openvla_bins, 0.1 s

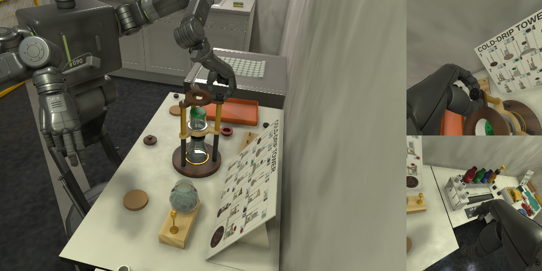R -300 32 696, -4 79 61, 45 56 -69, 69, tips 16 5 124, 21 90 125, 4 89 125, -10 40 66, -21 39 60. L 56 -134 977, -4 79 61, -100 -2 -4, 21, tips 16 -29 124, 23 -64 125, 7 -66 125, -10 -40 62, -21 -40 56. Base. Camera 803, 4 -79 -61

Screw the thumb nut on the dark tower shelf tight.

128 128 128 128 128 128 184 128 128 128 128 128 128 128 128 128 128 128 128 128 128 128 128 128 128 126 158 153 17 128 129 129 128 128 128 128 128 128 128 128 128 128 128 128 128 128 128
